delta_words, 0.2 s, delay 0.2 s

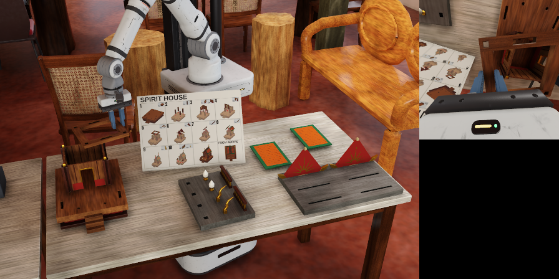R -353 855 1516, 0 100 0, -87 0 -50, 23. Base. Camera 1105, -1 52 85, 100 2 0

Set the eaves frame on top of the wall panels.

R left 56 down 11 near 42 cw 13 close 23 B500500500
